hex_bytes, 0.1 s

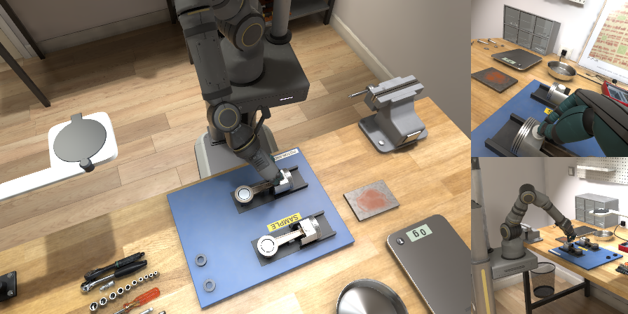R 90 680 348, 43 89 17, 37 0 -93, 0, tips 14 38 104, 14 44 105, 6 38 53. Base. Camera 766, -2 86 51, 100 3 0

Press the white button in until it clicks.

84F806763800800800FFF7E774084D7DA8B385A8007F3828800800800
